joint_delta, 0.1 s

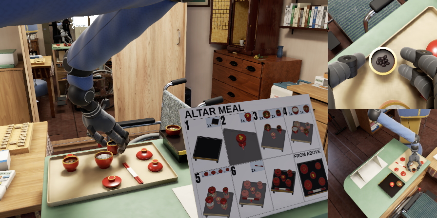R joints 101 20 -123 105 -53 -27 -104, 845 -21 45, 51 4 -86, 9 -100 0, 54, tips 0 -39 177, 15 38 178, -15 38 178. Torso joints 691. Base. Camera 117 -639 502, 83 46 -33, 48 -87 0

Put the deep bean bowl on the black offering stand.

R500500500500500500500492t500505500i500494500m500495500 B500500500
